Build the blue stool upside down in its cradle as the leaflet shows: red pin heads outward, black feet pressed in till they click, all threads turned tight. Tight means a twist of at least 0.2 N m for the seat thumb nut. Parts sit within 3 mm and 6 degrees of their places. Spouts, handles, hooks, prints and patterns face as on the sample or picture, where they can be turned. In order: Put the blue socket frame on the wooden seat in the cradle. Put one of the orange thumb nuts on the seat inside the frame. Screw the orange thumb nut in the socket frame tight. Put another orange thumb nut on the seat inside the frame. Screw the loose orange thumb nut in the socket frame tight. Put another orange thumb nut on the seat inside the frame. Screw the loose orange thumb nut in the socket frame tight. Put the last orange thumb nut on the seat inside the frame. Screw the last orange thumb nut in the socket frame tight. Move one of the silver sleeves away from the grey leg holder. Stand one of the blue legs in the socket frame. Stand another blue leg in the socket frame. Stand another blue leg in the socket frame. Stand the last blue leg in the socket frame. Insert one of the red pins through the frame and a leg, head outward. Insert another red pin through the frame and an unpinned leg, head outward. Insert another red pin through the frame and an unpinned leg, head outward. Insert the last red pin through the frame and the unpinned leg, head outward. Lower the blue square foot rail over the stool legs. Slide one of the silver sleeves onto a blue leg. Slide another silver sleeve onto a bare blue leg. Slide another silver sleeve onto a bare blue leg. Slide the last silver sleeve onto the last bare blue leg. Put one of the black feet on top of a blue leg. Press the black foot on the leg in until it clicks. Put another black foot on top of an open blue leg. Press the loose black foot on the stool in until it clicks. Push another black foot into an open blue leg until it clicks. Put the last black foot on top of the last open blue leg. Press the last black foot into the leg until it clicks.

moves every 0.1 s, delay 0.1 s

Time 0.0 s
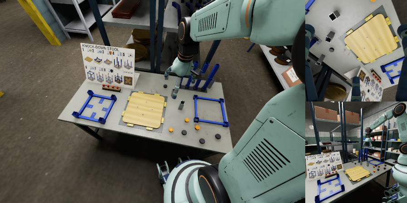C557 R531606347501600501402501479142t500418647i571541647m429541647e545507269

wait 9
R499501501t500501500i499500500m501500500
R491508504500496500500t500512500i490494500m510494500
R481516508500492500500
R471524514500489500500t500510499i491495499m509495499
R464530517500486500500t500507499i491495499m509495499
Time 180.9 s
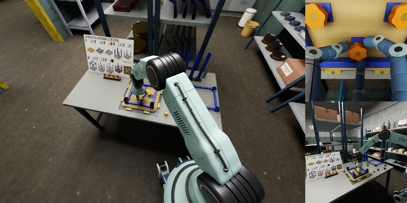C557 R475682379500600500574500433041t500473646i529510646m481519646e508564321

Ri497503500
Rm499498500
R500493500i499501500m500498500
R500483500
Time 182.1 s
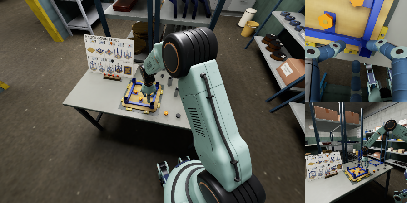C557 R497665367500600500589501455042t500471647i525514646m475514647e523538312

R543506475499486500500
R541513476499487499500
R536521478500488499500
R531526481500488499500
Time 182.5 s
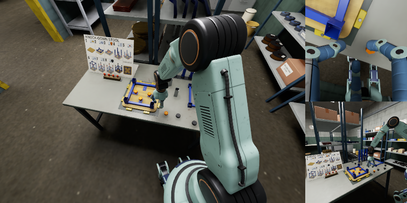C557 R515669356500600500597500474042t500471647i525514646m475514647e531534311

R524525486499490500500
R516519491499493500500
R509512495500496500500
R503505498
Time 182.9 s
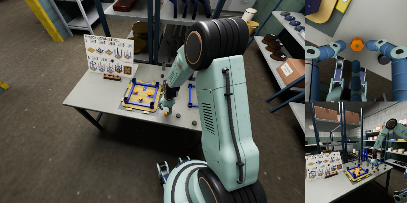C557 R524678351500600499599500487042t500471647i525514646m475514647e533538314

hold
hold
R500501500
R500509499500498499500
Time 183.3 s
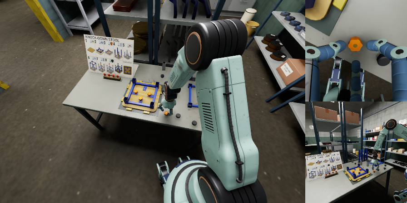C557 R525679350500600500599500488042t500471647i525514646m475514647e533538315

R499517499500496499500
R499519499
R500516500
R500510500
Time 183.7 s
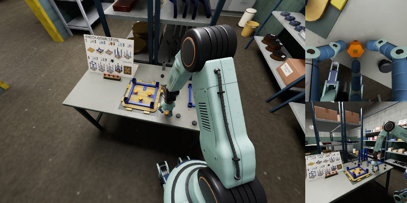C557 R525686350501600500600499491042t500471647i525514646m475514647e532544318

hold
hold
hold
Rt500512500i490494500m511494499
hold
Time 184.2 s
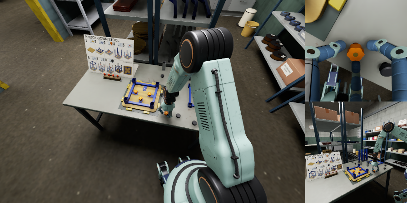C557 R525687350500600500600499491041t500471647i525514646m475514647e532544319

Rt500506500i495497500m505498499
Rt500508496i489494494m512493494
Rt500516491i480489487m522487486
Ri481489489m521487488
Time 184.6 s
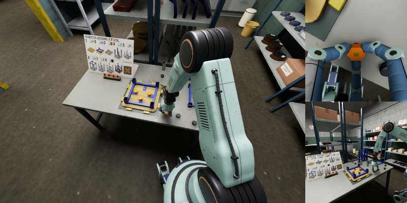C557 R525687350500600500600499491023t500481646i517509646m483510646e532544319

R500494500500499500500t500518490i478488487m524486485
R500485500500498500500t500520489i476487485m526484483
R496474502500495500500i476486484m526484482
R490465507500490500500i475486484
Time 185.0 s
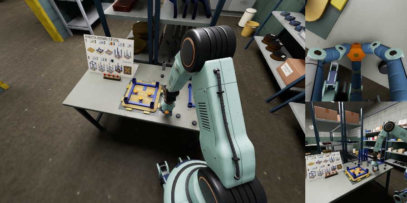C557 R524683350501600500600499494021t500482645i516509645m484510646e532540316

R483463511500487500500m526483482
R477467514500486500500
R476475514500487500500
R481486512500491500500
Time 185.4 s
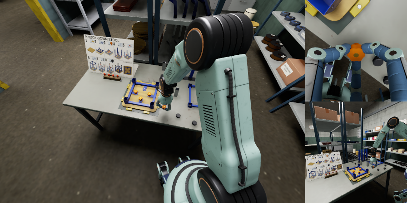C557 R516668355501600500599499513021t500482645i516509645m484510646e530533309

R487493508500495501500
hold
R499500501500499500500
R500500500
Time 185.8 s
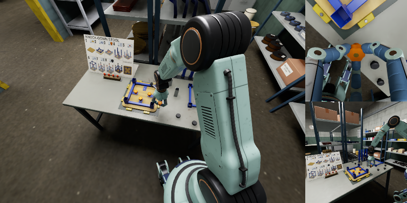C557 R512665358500600500598500520021t500482645i516509645m484510646e529533309

hold
B504501500
B514502500
B529504500
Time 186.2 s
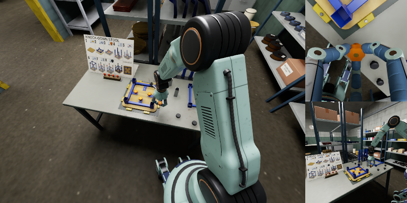C556 R512665358500600501598499520021t500482645i516509645m484510646e528533311

B543507500
B553509501
B558509501
B557509500
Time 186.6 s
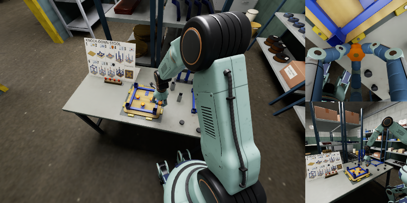C557 R512665358500600500598499520021t500482645i516509645m484510646e528533312

B550508500
B541506500
B528504500
B513502500
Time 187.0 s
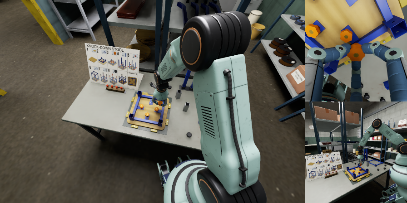C557 R512665357501600500598499520021t500482645i516509645m484510646e529533309

Ri476487485m526482482
hold
hold
hold
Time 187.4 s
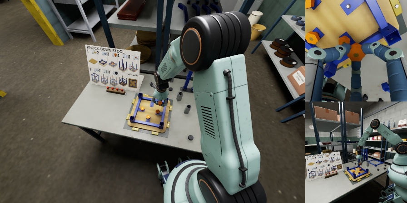C556 R512665358501600500598499520021t500482645i516509645m483509646e529533309

hold
hold
R490503505500496500500
R480508512500492500500
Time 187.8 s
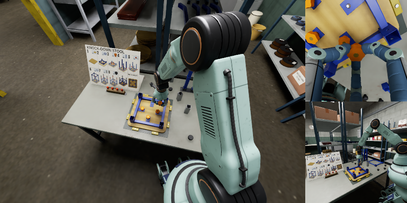C557 R512665358501600500598499521021t500482645i516509645m483509646e528534310

R473518518499489500500
R472525520500487500500
R477524517500488500500t500522488i475485484m528482480
R485516513501491500500t500524485i472483480m531480476
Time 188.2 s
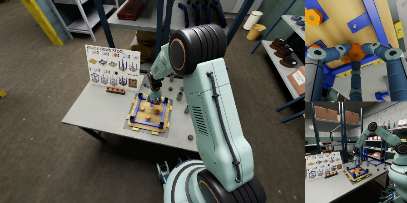C557 R500674365501600500593499537021t500482645i516509645m483509646e521545316

R493507507t500524486i473484481m530481477
Rt500520489i477486485m526483482
R500500500500500501500
R500500500
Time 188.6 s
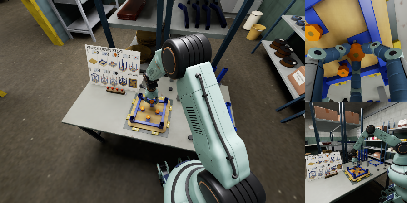C557 R498676368501600500591499542021t500482645i516509645m483509646e520547317

hold
R500501500
R500505499
R500510499
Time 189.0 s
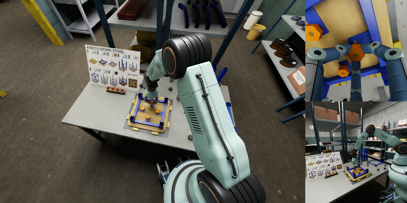C557 R498677368500600500591500542021t500482645i516509645m483509646e520548318

R500511499
R500509500
R500505500
Rt500522487i475486483m528482479
